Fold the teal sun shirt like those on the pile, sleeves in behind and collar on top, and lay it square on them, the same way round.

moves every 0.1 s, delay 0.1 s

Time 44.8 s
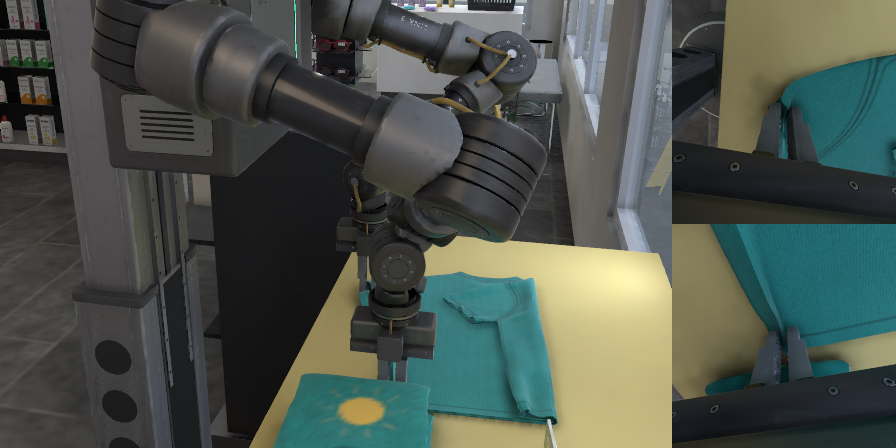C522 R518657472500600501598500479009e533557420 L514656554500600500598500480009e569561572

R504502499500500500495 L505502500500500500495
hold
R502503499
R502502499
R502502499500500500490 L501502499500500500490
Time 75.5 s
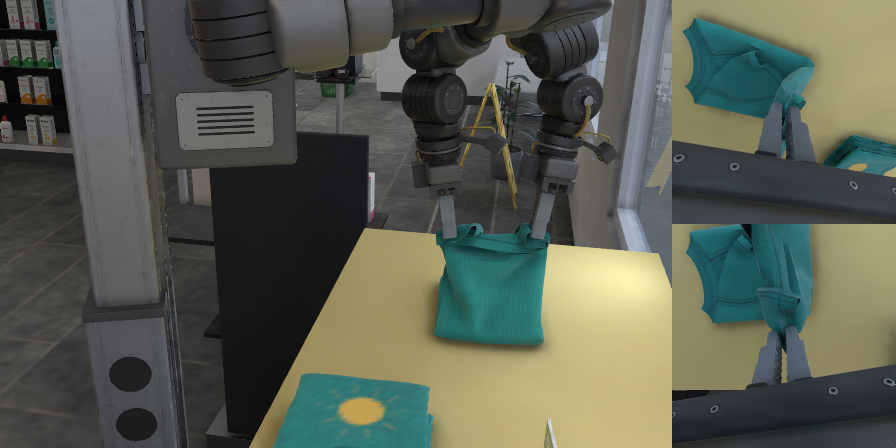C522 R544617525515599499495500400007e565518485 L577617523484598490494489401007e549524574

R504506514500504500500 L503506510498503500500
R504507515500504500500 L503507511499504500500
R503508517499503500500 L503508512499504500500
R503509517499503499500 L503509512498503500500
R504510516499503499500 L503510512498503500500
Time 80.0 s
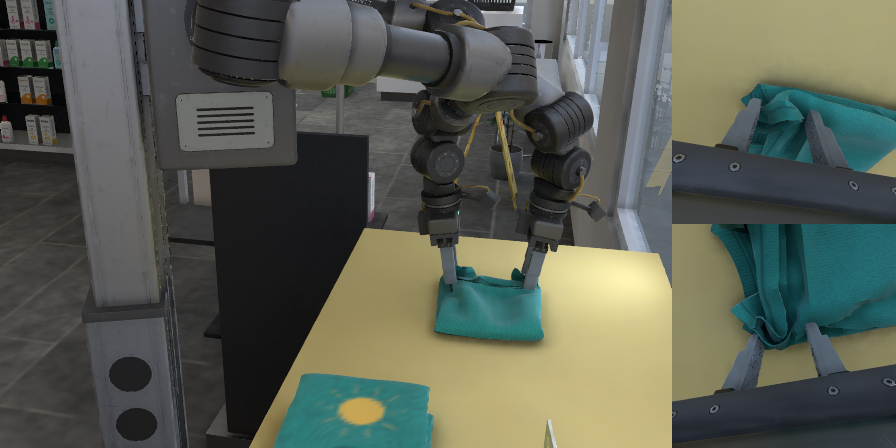C522 R551649555516599499482502402047e554549506 L583649549485599501482498402050e548548576

R502500511503500499500 L501500511504500499500
R502500510502500499500e498505501 L501500511504500499500
R501500511502500499500 L502500511504500499500
R502500511503500500500 L502500510503500499500e500505500
R502499510e498504500 L502498510503500500497
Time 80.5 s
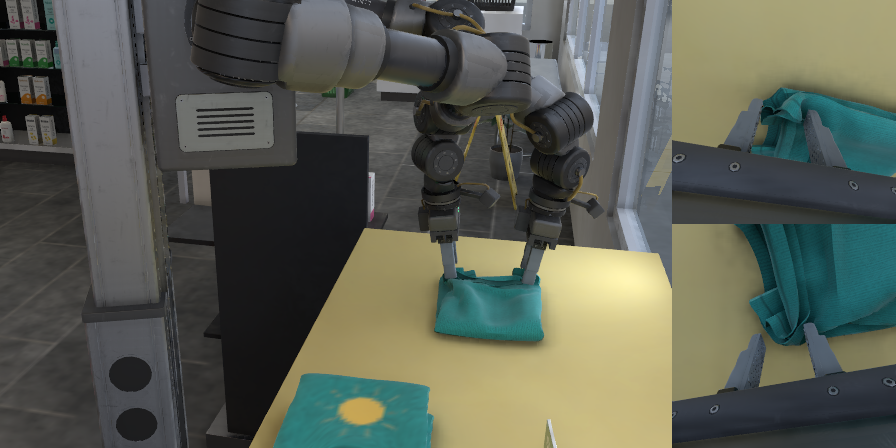C522 R552649562517598504482507402043e552551508 L585649556486599509482506402047e548548576

R501491506501500500500 L501491507502500500500
R500483502 L500483502
R500479500 L499479500
R500478500 L499478500
R500478499 L500478500
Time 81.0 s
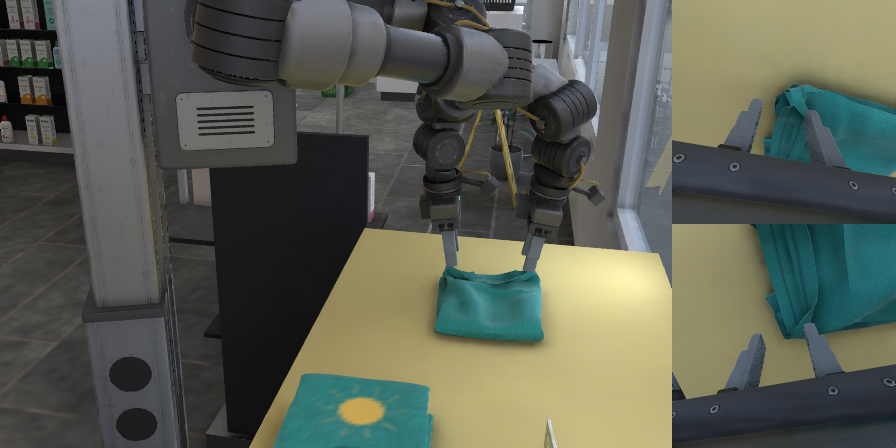C522 R552643564517598505482509402043e554547507 L585643558487599511482508402043e549542580

R500480500 L500480500
R500488500 L499487499
hold
R500499500
hold
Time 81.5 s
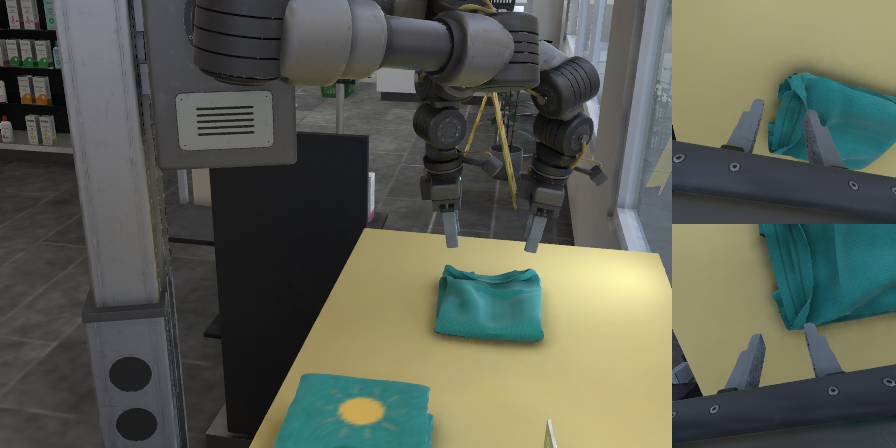C522 R552636564517598506482509402043e555543507 L585636558486599511482508402044e550538582

hold
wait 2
B500500497
B500500489
L500500500 B500500476
R500500498 B500500463
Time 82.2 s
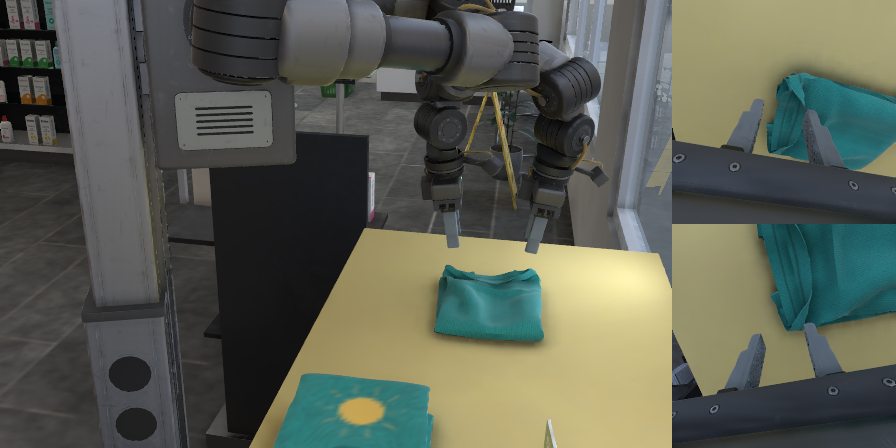C522 R553636562517598505480508402043e554543503 L586636555487599511480508402044e552538578

L501500497 B500500452
B500500443
R500500499 B500500435
R500500499 B500500430
B500500426
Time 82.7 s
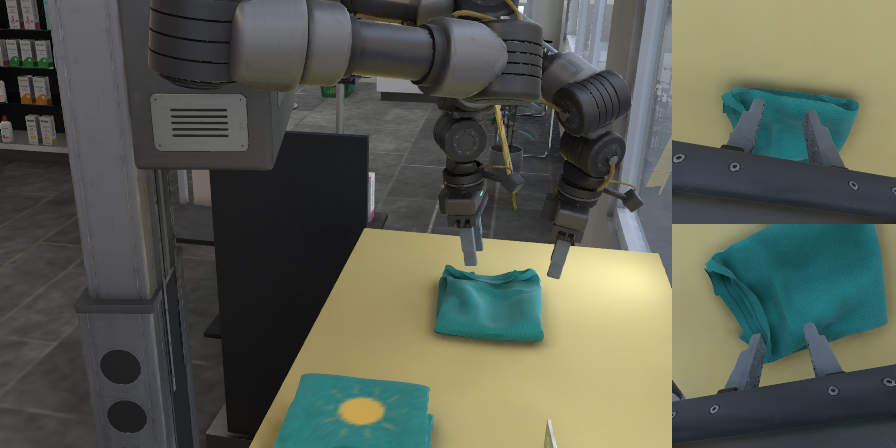C522 R559636539517598501460508409043e548543480 L590636525489598513460508409044e562538553

L499499499 B500500424
B500500425
B500500429
R499499500500501499500 B500500434
R500499501 L500500501 B500500441
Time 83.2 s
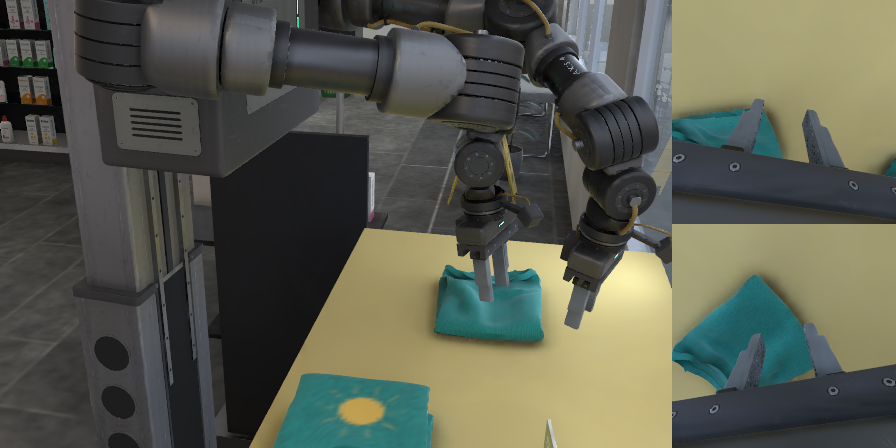C522 R560636509517598497438509422043e536543458 L586636489493598516438508422044e566538526

R500500501500500500500 B500500449
R500500501 L500500501 B500500459
B500500470
B500500484
R501500502 L501500503
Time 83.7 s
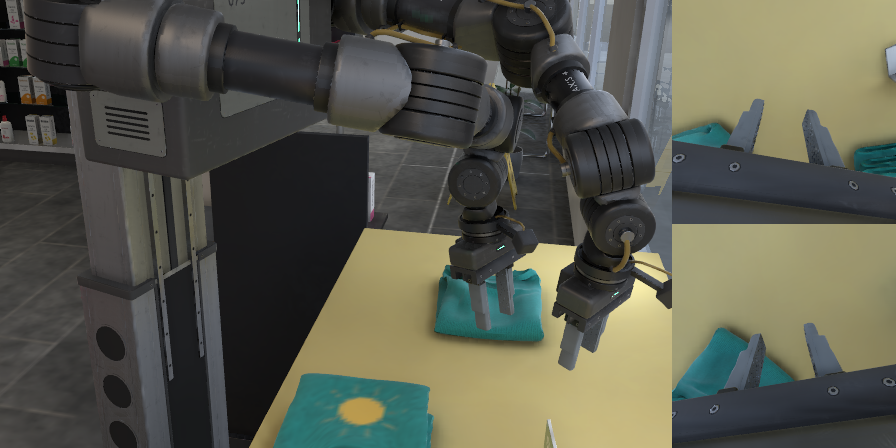C522 R556636489517598494424509435043e522543443 L578636464496598517425508435044e565538504

hold
hold
hold
hold
R498501502501498499500 L499501504501498499500
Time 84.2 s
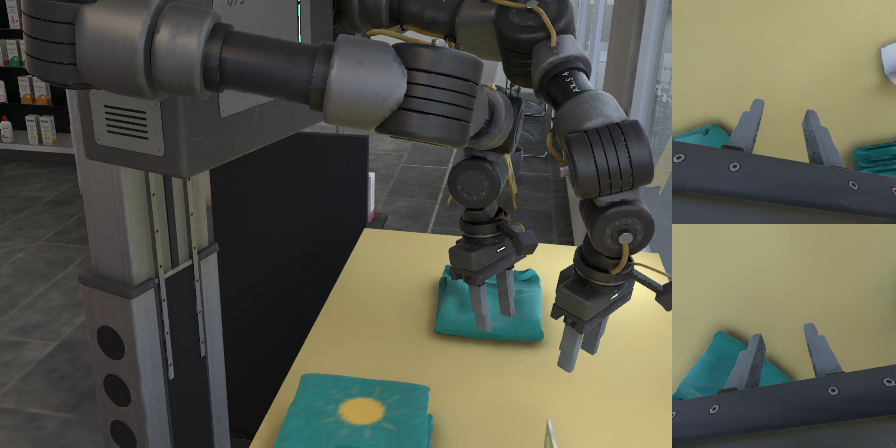C522 R556636489517598494424509435043e522543443 L578636464496598517425508435044e565538504

R497502505502496498500 L499502509503496499500
R497503507503495498500 L499503513504495499500
R497503508504495498500 L498503513504494498500
R496503508504494498500 L498503514504493497500
R495504509504493497500 L497503516505493498500
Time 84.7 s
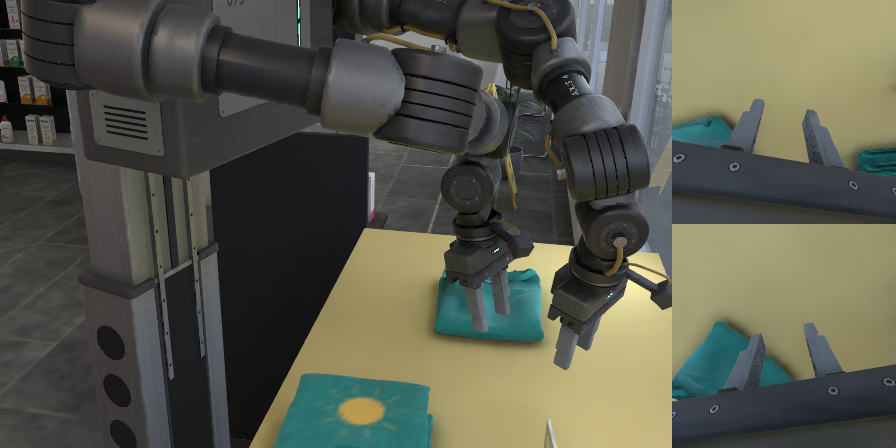C522 R555637492520598500430514430043e522545440 L577637470497598522431514429044e567539506

R495504510505492497500 L498504518505492498500
R495504510505492497500 L498505520506492497500
R495505511506491496500 L498505520506492497500e502501503
R494505511506491496500 L497505520506491497500e502500502
R494505511506491496500 L497504521506490497500e503502503
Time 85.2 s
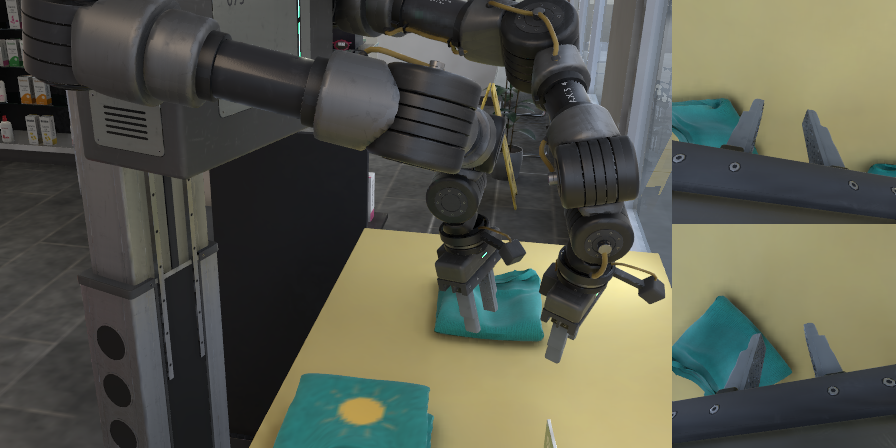C522 R553639497525596511441524423043e520548436 L576639478498595530441523423044e568541508

R494505512506491496500 L497505522507490498500e500501502
R494505512506490496500 L497505523507491498500e500500501
R494505512506490496500 L497505522507491497500e501504503
R494505511506491496500 L497505521506490497500e503506504
R494505511506491497500 L497505521506490497500e502504503
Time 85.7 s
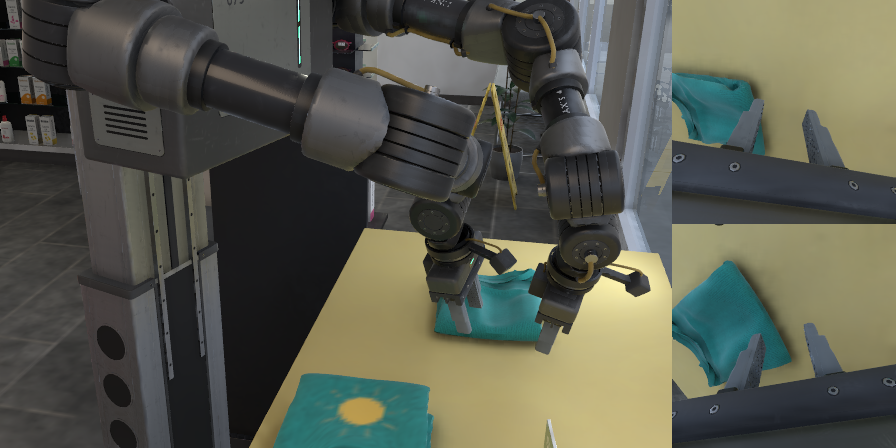C522 R549642503529592525457536417043e517552430 L575642490497591540457535417044e569541509

R495505511505491497500 L498505520506491497500e501504503
R495505511505492497500 L498505519506492497500e500504502
R495504511505492496500 L498504518505492498500e501501501
R495503509505493496500 L498503517505493498500e501502501
R495504508504494497500 L498503515505494498500e500504502
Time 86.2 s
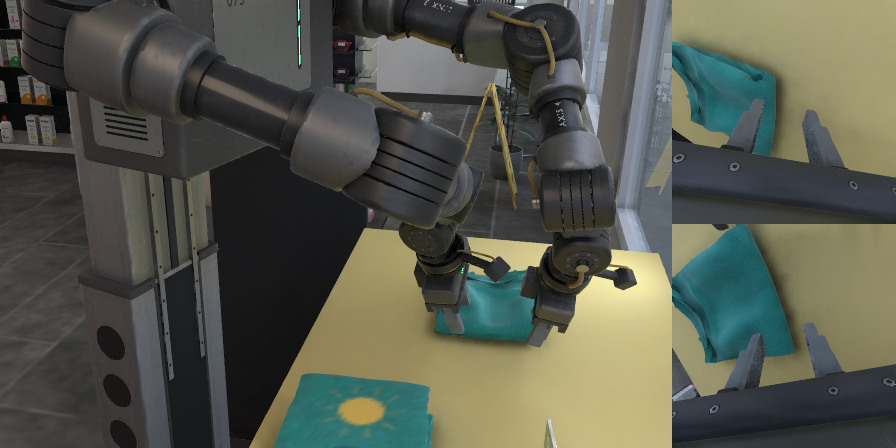C522 R547645510529587539474547415043e514558426 L574645501493587549474546415044e570543511

R496504507504494498500 L498503514504494498500
R497503507504494498500 L498503512504494498500
R497502506503495498500 L498503511503495499500
R498501504
R499500501 L500500503
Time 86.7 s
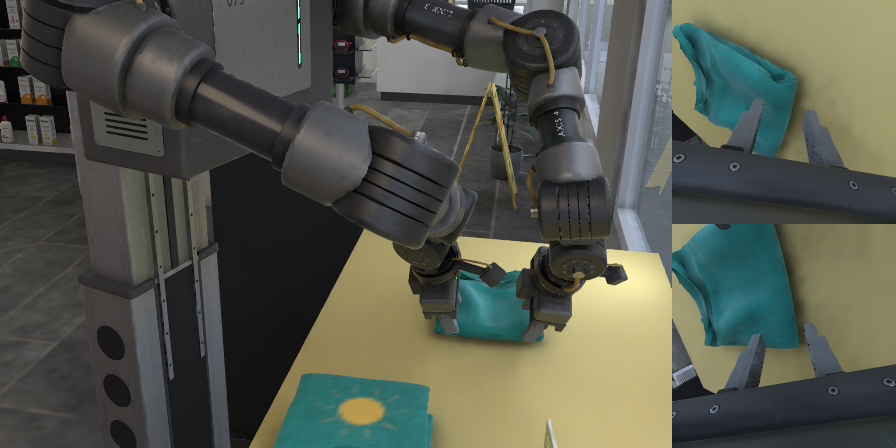C522 R545646513528584547484553416043e513561424 L573646507491584554484553416044e570546512

hold
hold
R500503501 L501503501501500500500
R501506503 L501506503
R501508505 L501507504
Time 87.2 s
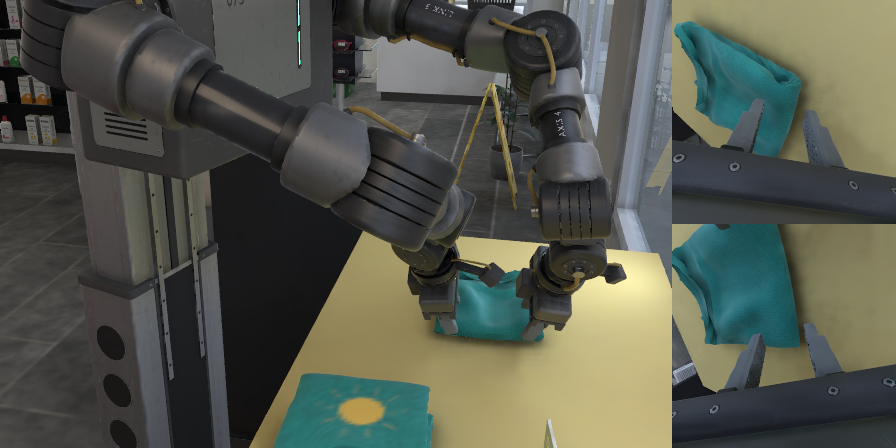C522 R545647513529583547485553417043e512562425 L573647508491583555484553417044e571546513

R501507505 L501507505
R500507505 L501507505
R501507504 L501507504
R501505504501500501500 L501505503
R501502504 L500502503
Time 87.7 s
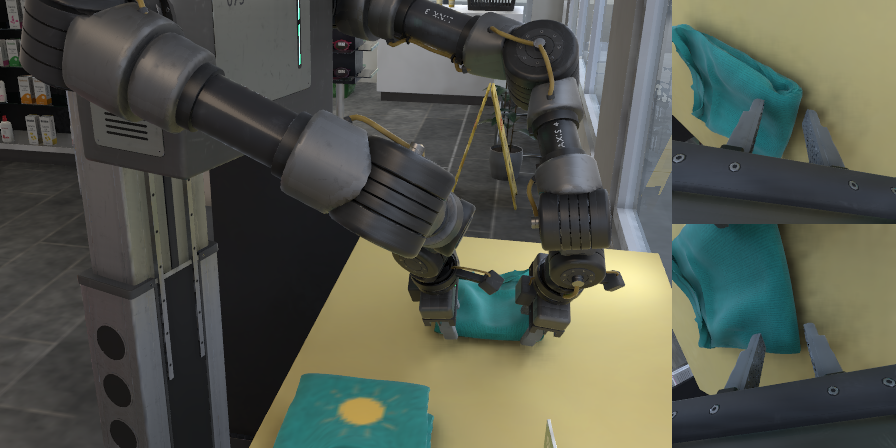C522 R545651516528583548485553417043e512565428 L574651511491583555484554417044e570550514

R500501504500500500500 L500501504
R500502504 L501501504
R500502504 L501502504
R500501504 L500502503
L500501502
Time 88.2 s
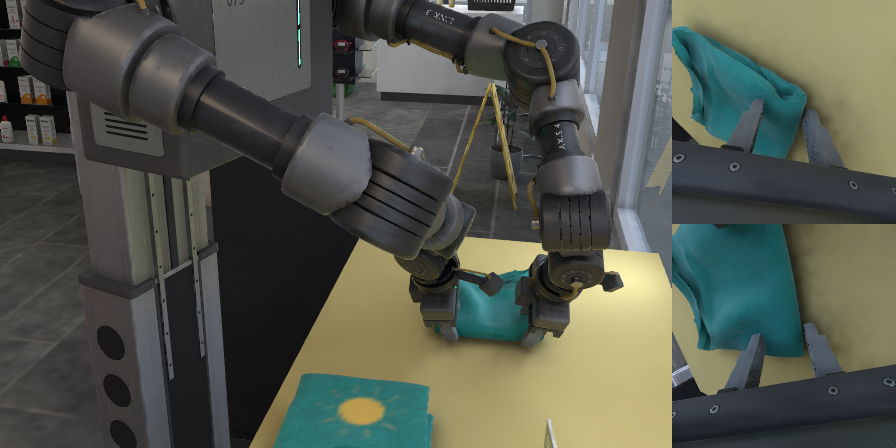C522 R546652518528583548484553417043e512566430 L574652513491583555484553417044e571550515

R500500501500500500497 L500500501500500500496
R500501500 L500500500
R500501499 L500501499500500500492
R500501498500500500495
R500501498500500500490 L499501499500500500496
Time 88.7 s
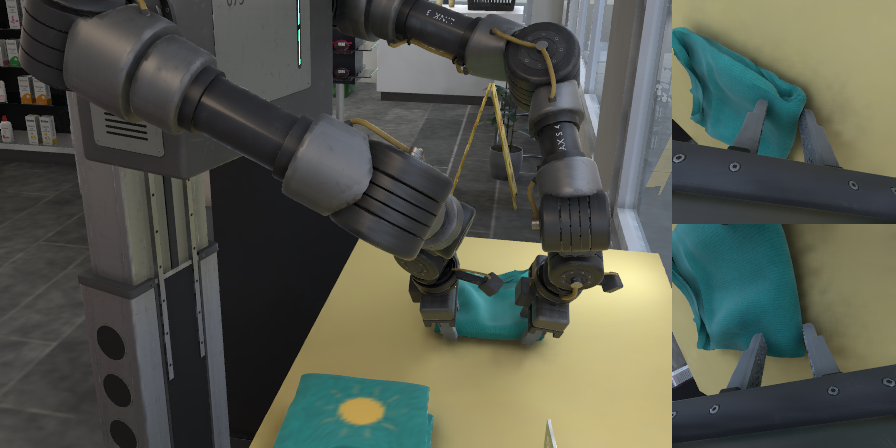C522 R546653518528583548484553417035e512566430 L574652513491583555484553417036e571550515

R500501499 L499501499
R500501499500500500497 L500501499500500499496
R499501499 L500501499
R499501499500500500496 L499502499500500500496
R500501499 L499502499
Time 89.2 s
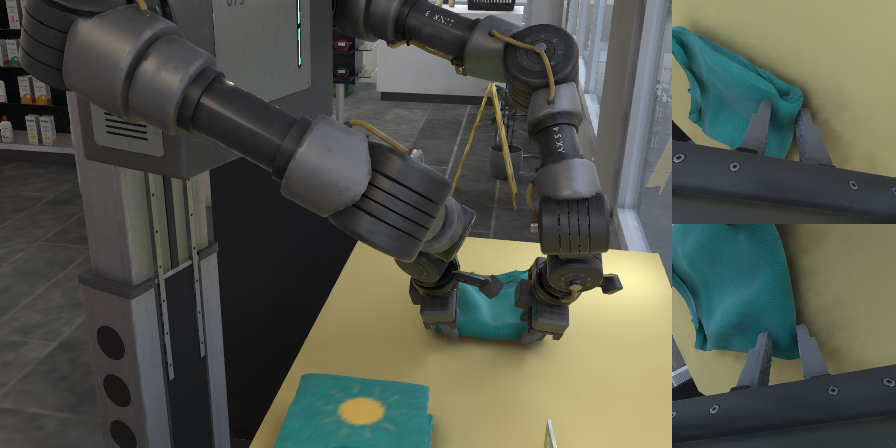C522 R545653518528583548484553417023e512567429 L574653512491583555485554417024e571551515

R500502499500500500496 L500501499500500500496
L500501499
R499501499500500500496 L500501499500500500496
R500501499 L500501499
R500502498500500500492 L500501499500500500492
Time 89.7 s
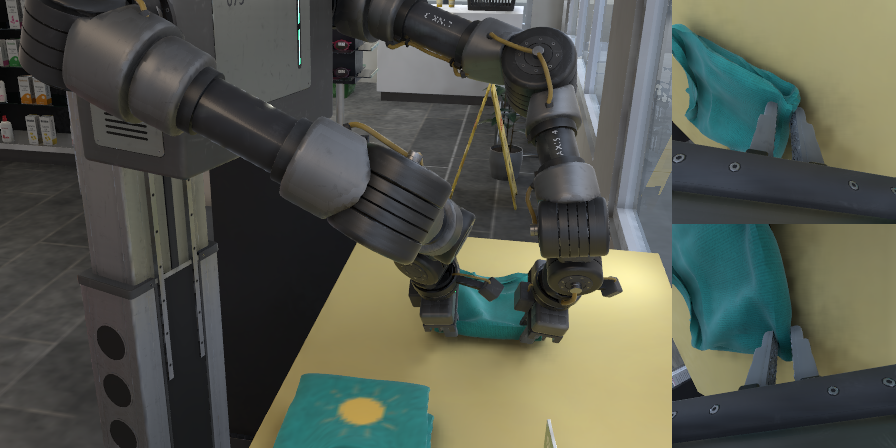C522 R545654517528583548484553417016e512567429 L574654512491583555485553417016e570552514

R500501499500500500492 L500501499500500500492
R499501499 L500501499500500500495
L500501499500500500495
hold
hold
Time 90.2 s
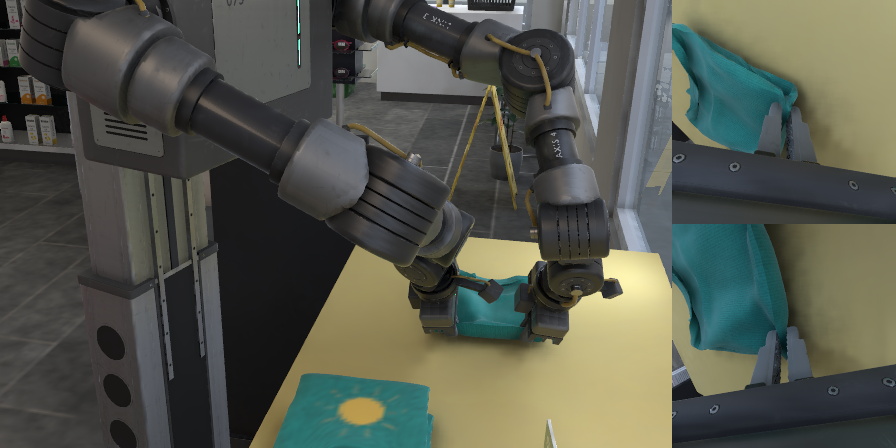C522 R545654517528583548484553417009e511567429 L574654511491583555485554417007e569552513

hold
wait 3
R500495499499500500500 L500497499498500500500
R500489499498500500500 L499492499497500501500
R501486500497500500500 L500488500496500501500
R500485501 L500486500
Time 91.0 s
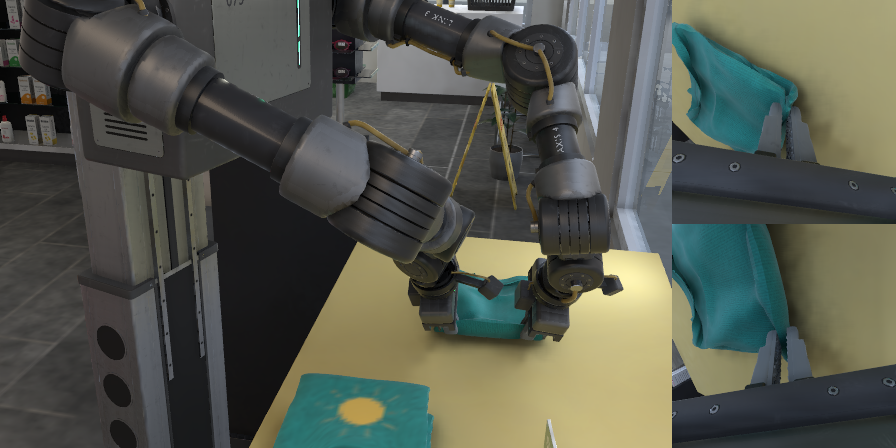C522 R545651516528584547484552416008e513564429 L574652511491584554484552416007e572548516

R500485501498500500500e507485504 L500484501497500500500
R500484501497500501500 L499483500497500501500
R500482501496500501500 L500482501497500501500
R500481501496500501500 L500482501496500501500
R500481501496500501500 L501481502496500501500
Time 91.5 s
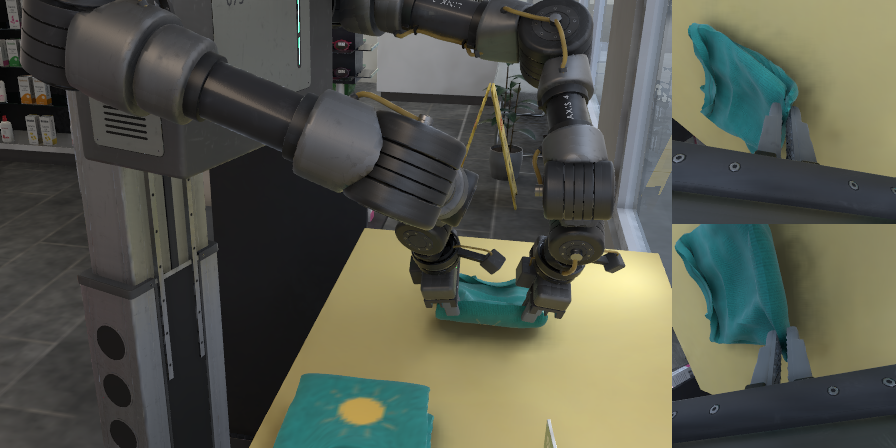C522 R545643517527587542484547413008e517556431 L574643511490587549484547413007e578540522

R500481501495500501500 L500480501496499501500
R500480502495500501500 L499480501495499501500
R500479502494500501500 L500479501494500501500
R500479502494500501500 L500479502494500501500e510478519
R500480502494500501500 L500479502494500501500
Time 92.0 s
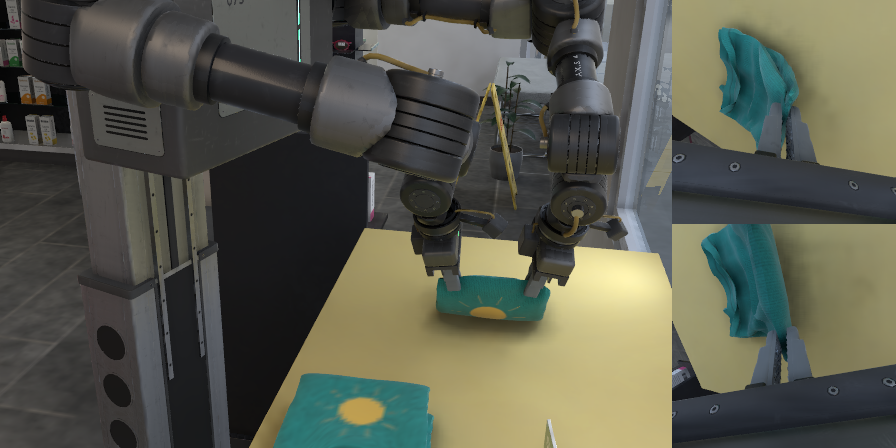C522 R545633517526590535483540410008e520547436 L574634512489590541483539409007e583532530

R500480501494500501500 L500480502495500501500
R500480501494500501500 L500480501495500502500
R500480501495500501500 L500481501495500502500
R500481501496500501500 L501481501495500501500
R500482502496500501500 L500482501496500501500
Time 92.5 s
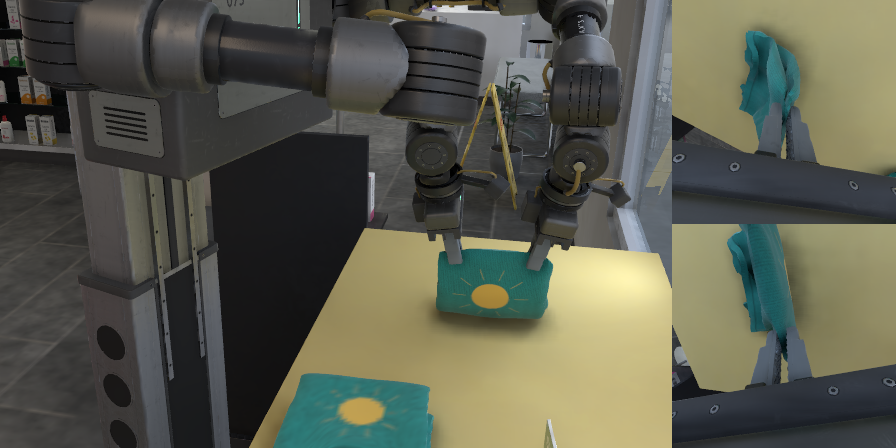C522 R546622518524594525482529406008e523534444 L574622513486594531482529406007e587521542

R500484501496500501500 L500483501496500501500
R500485500496500501500e501481512 L500485501496500501500
R500485501496500500500 L500485500497500501500
R500487501496500500500 L499487501497500501500
R499489500497500501500 L500489500
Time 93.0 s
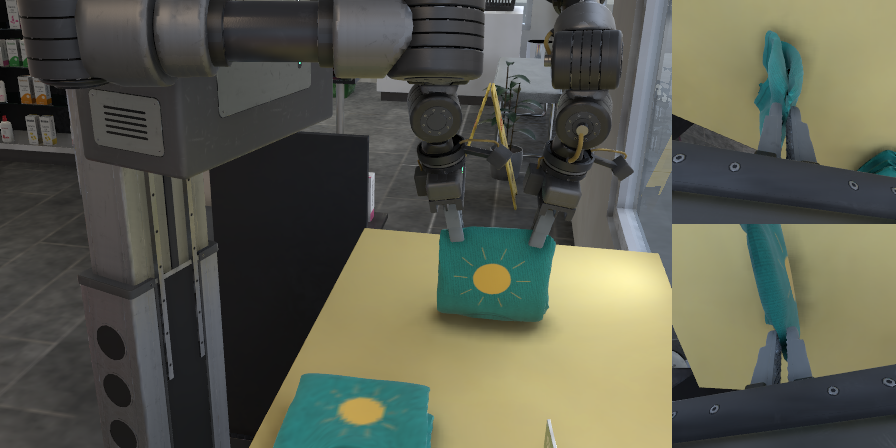C522 R546614518523595519482523404008e524527449 L574614513485596525482523404007e588516548

R500493500 L500493500498500500500
R500497500
hold
hold
hold
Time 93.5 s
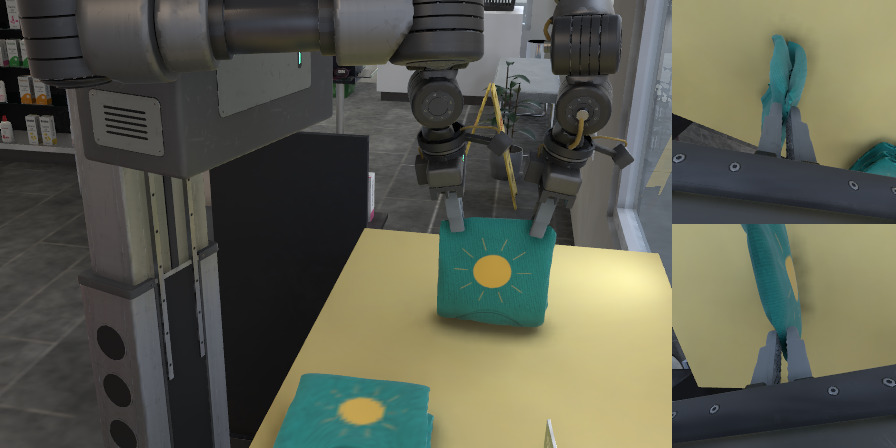C522 R546611519522596516482520404008e524524451 L574611513485596523482520404007e588514551

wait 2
R500496500e500496499 L500496500e499495498
R500489500e500489499 L500489500e499489498
R499482500e500482499 L500481499e500482499
R499476500e500477499 L499475500e500477500
R499471500e500473499 L499471500e500473501
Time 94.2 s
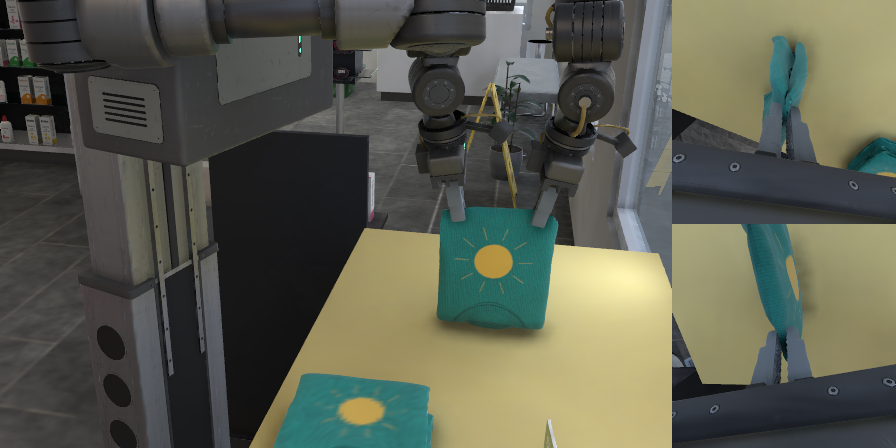C522 R546605519522596516482521404008e524520450 L574605513485596523482520404007e588509550

R500472500e500473499 L500473500e500474501
R500476500e500476500 L500476500e500477500
R500477500e500477500 L500477500e500477500
R500478500e500477500 L500477500e500477499
R500477500e500477500 L500477500e500477499
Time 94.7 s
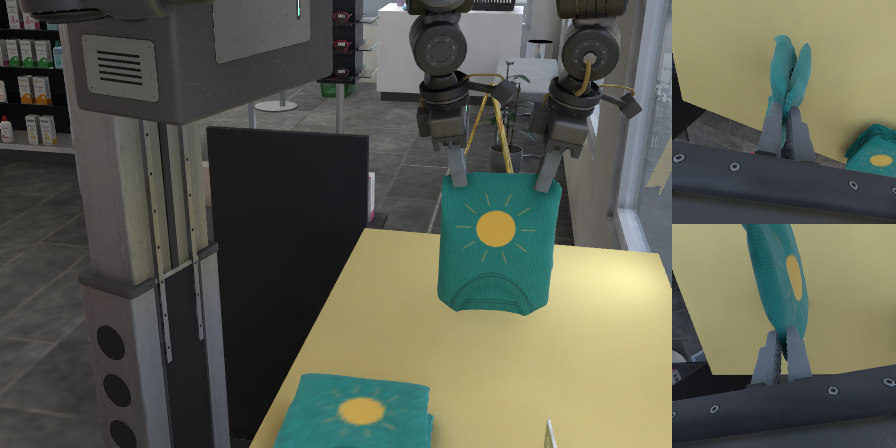C522 R546590519522596516482520404008e524504450 L574590513485596523482520404007e588493551

R500480500e500479500 L499481500e500480499
R499487500e500485500 L499487500e500486498
hold
hold
hold
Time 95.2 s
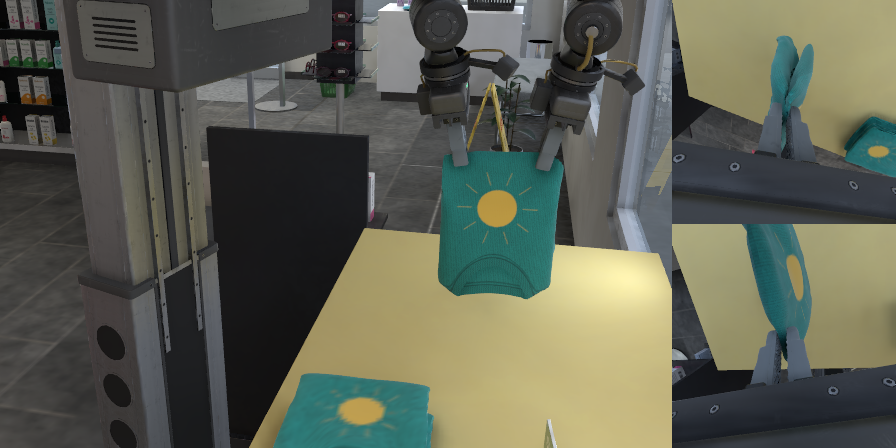C522 R545585518522596516482520404008e524497451 L574585513485596523482520404007e588487550

hold
hold
hold
hold
hold
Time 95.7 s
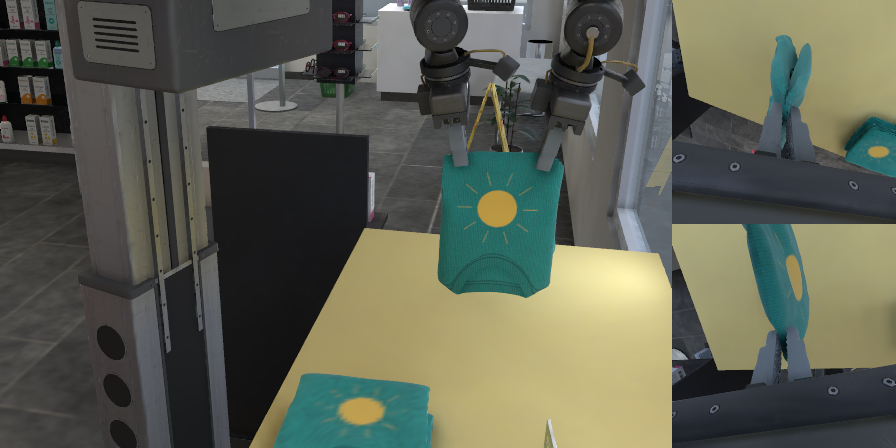C522 R545585519522596516482520404008e524498451 L574585513485596523482520404007e588487550

hold
hold
hold
hold
hold
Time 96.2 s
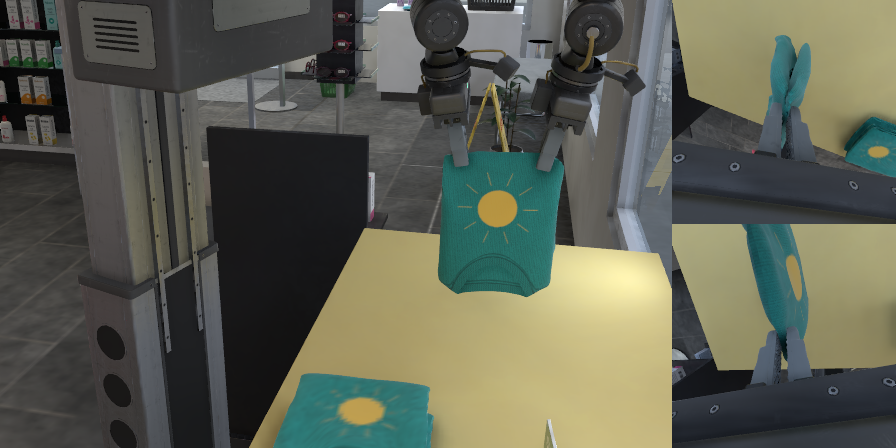C522 R546585519522596516482520404008e524498451 L574585513485596523482520404007e588487550

B497500495
B489500484
B479501468
R496498499 L496498499 B469501453
B461502443
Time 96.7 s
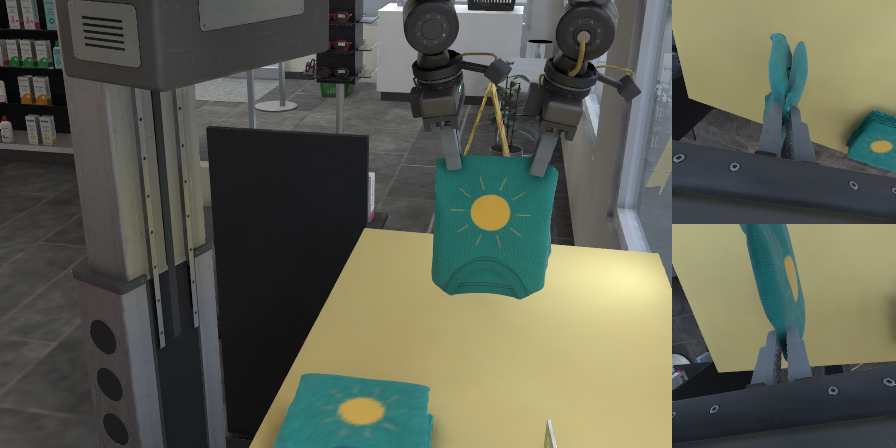C522 R539585514523596514473520406008e511498448 L567586507486596524474520406007e583487542

R495498500500500499500 B455503435
L497498500 B452503430
R500500501 B452503431
B454503434
B459502442
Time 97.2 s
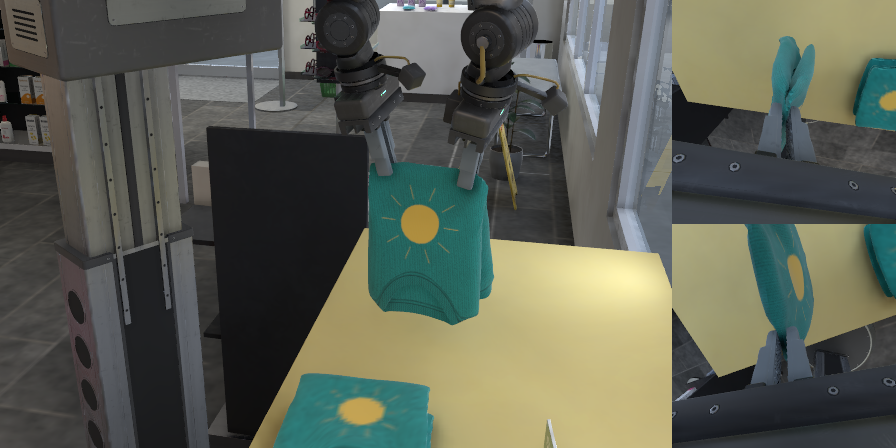C522 R515585507527596508452521415008e478498449 L541585493493596526453520414007e568487526

B466502452
B475501463
L502501499 B486501479
R503501499
L505502500
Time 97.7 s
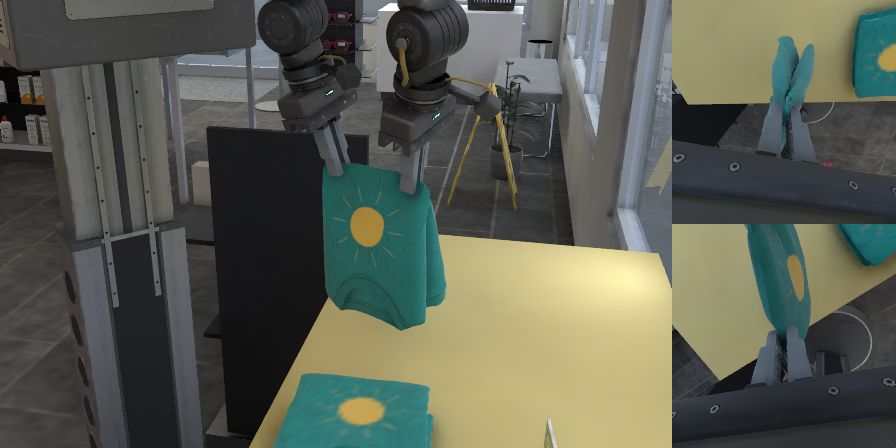C522 R501584506528596504441521422008e452498455 L524584489497596527441520422007e553487516

L504502500
hold
hold
hold
hold
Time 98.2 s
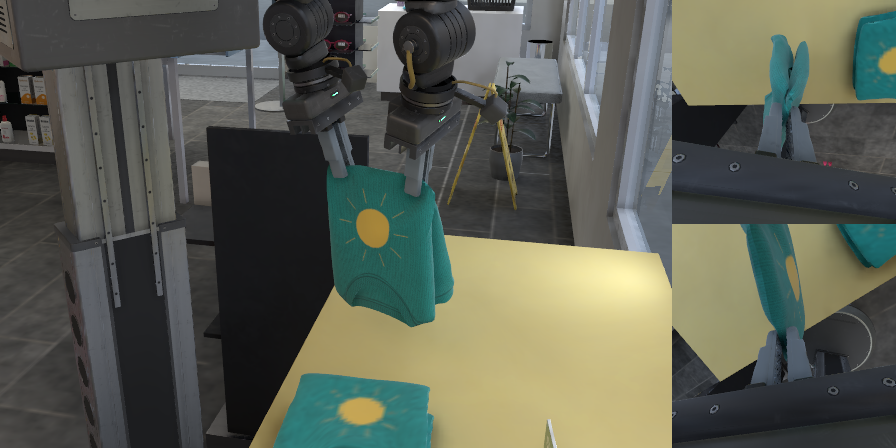C522 R502585506527596504441520422008e452498455 L525585489496596527441520422007e554487516

R501500500
hold
hold
hold
hold
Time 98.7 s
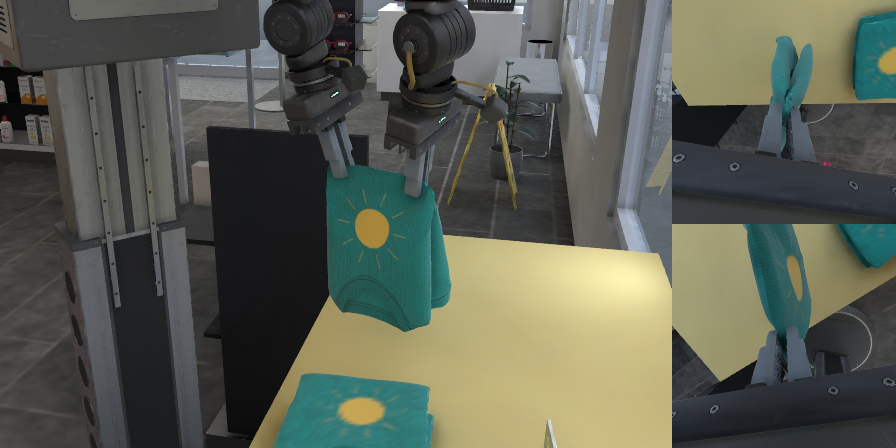C522 R502585506527596504441520422008e452498455 L525585489496596527441520422007e554487516

hold
hold
hold
hold
hold
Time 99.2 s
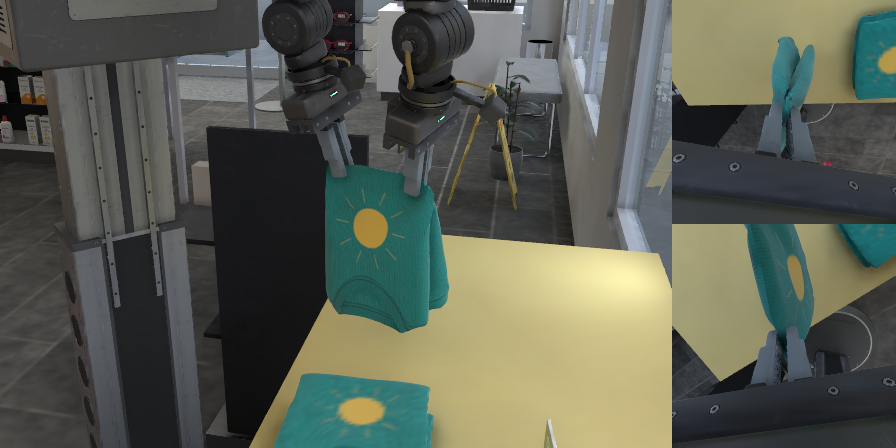C522 R502585506527596504441520422008e452498455 L525585489496596527441520422007e554487516

hold
hold
hold
hold
hold
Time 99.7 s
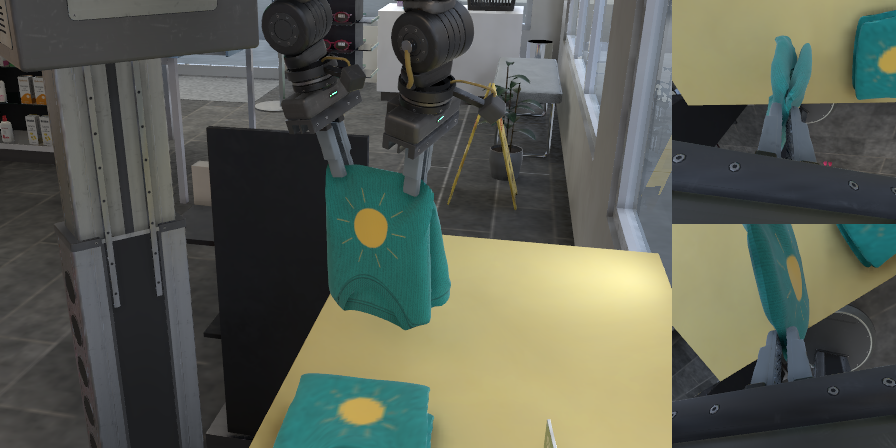C522 R502585506527596504441520422008e452498455 L525585489496596527441520422007e554487516

hold
hold
hold
hold
hold
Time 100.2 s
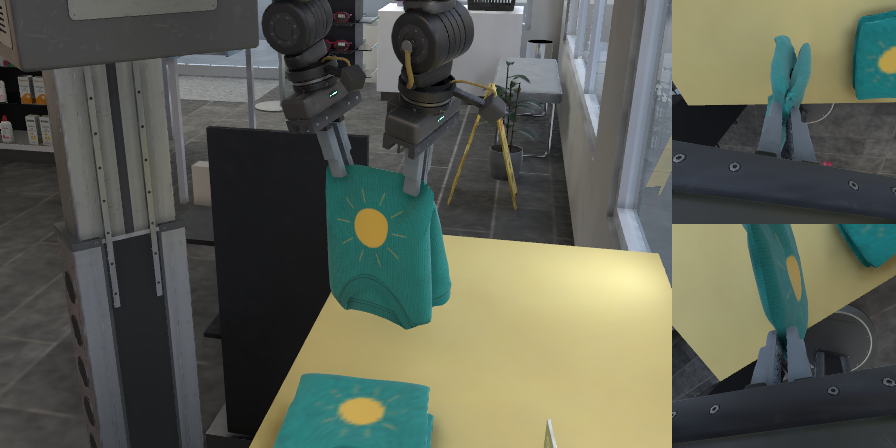C522 R502585506527596504441520422008e452498455 L525585489497596527441520422007e554487516

hold
hold
hold
hold
hold
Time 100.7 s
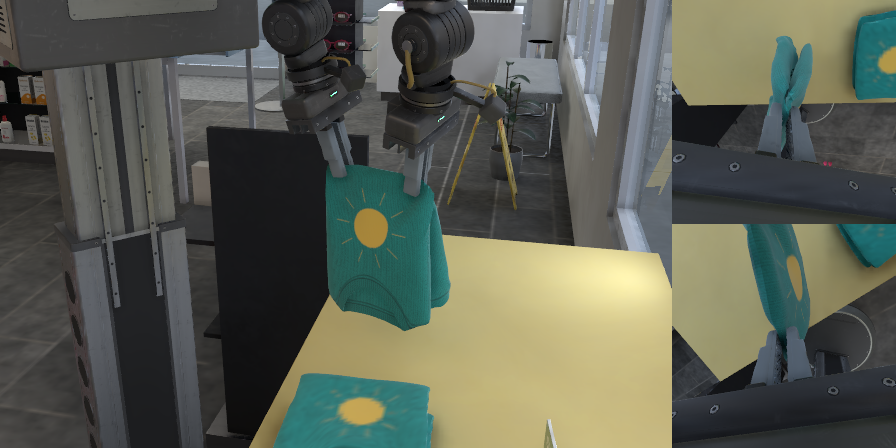C522 R502585506527596504441520422008e452498455 L525585489496596527441520422007e554487516

hold
R499499496500499500500 L499499497
R498499492499499501500 L499498493499499501500
R497498488499498501500 L498498489499498501500
R497498486498498501500 L498498487499498501500
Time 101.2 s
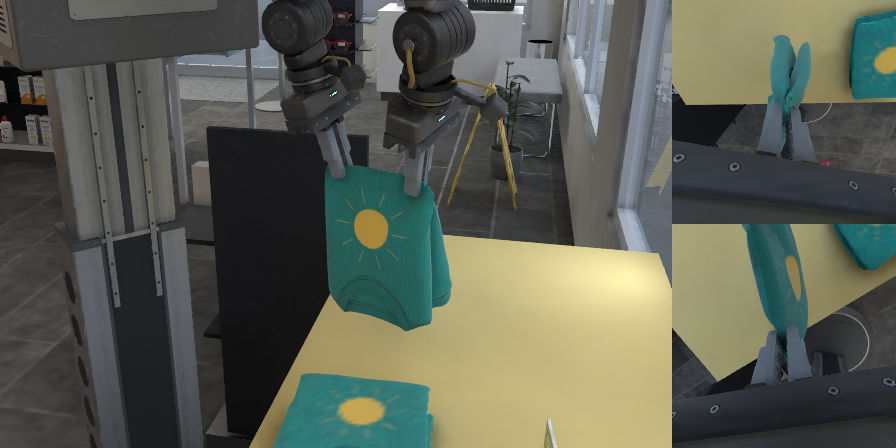C522 R501584503527596504442519421008e451497453 L525584486495596526442519421007e553487515

R496498484498497501500 L497497486498498501500
R496497482498497501500 L497497485498497501500
R496497480498497502500 L498497483498497501500
R495497478497497502500 L497497480497497502500
R495497475497497502500 L497496478497497502500
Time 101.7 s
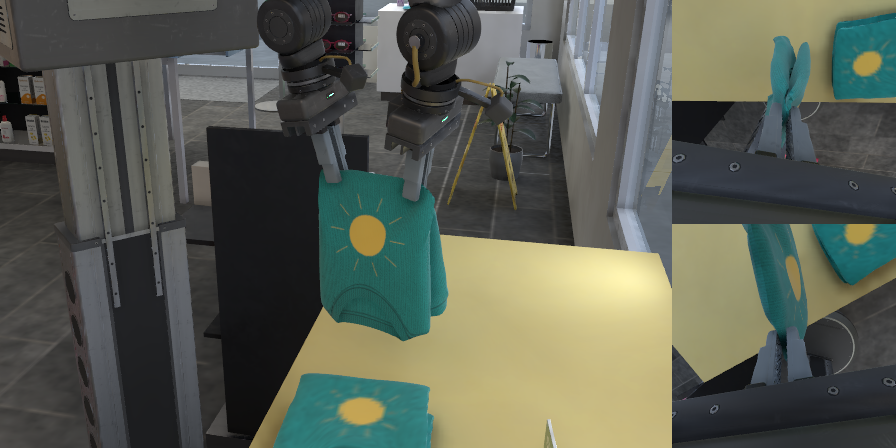C522 R499583494524597502445515418008e448495449 L524583479492597523445515418007e551487513

R495496474497496502500 L497496477497496502500
R494496472497496502500 L496496476496496502500
R494497471496496502500 L495497475496496502500
R493497470496496502500 L496497474496496502500
R494497469496496502500 L496497473496496502500
